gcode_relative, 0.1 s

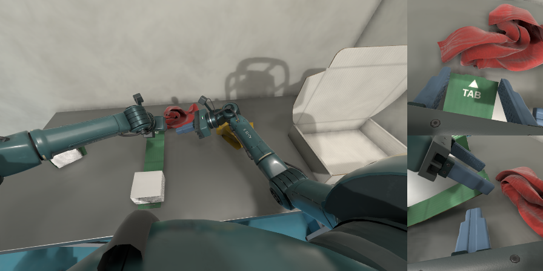R 571 -90 862, 26 89 -38, 96 -29 -1, 0. L 619 -3 864, 63 -16 -76, -24 -97 0, 67. Base. Camera 105 -26 1315, 65 -23 -72, -33 -94 0

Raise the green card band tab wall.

T1 G91 G1 X3.7 Y11.4 Z-5.1 A0.0 B0.0 C0.0 S0.4
T2 G91 G1 X-1.2 Y0.4 Z4.9 A-0.5 B-1.3 C0.0 S64.9
